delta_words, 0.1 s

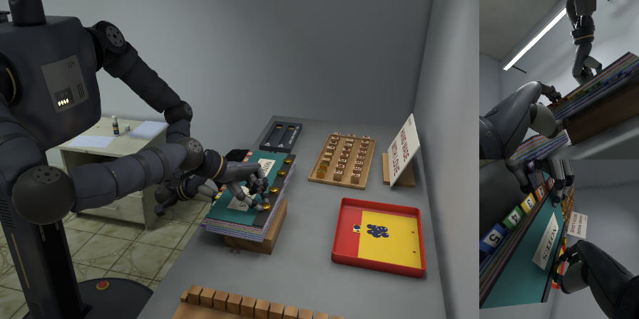R 43 549 848, 60 71 -37, 52 0 85, 5, tips 14 36 122, 16 67 124, 7 45 62, -10 43 56, -22 42 51. L -25 584 989, 93 19 -30, -18 98 6, 35, tips 15 -22 124, 23 -72 125, 7 -72 124, -11 -43 56, -22 -42 51. Base. Camera 1433, -1 45 89, 100 2 0

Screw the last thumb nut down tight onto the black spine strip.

R right 1 near 1 cw 4 close 5t508540475i510450468m500500500r500500500l500500500 L right 1 down 1 near 1 tipaway 0 close 15t507449473i498525492m498522492r500500500l501501501 B500500500
